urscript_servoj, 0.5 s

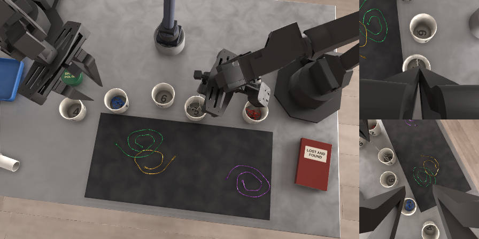R joints 54 11 59 9 85 159, 313 -61 330, 11 43 -90, 97 -24 1, 31. L joints 58 -11 114 15 59 140, 210 144 177, -2 -38 -92, -100 5 0, 0. Camera 451 153 831, -23 -7 -97, -24 97 -1
servoj([0.9499, 0.1840, 1.0355, 0.1596, 1.4916, 2.7795]) # right
rq_move(135) # right
servoj([1.0178, -0.1985, 1.9918, 0.2542, 1.0334, 2.4409]) # left
rq_move(255) # left

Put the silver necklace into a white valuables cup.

servoj([1.0225, -0.0616, 2.1664, 0.3045, 0.7485, 2.3521]) # left
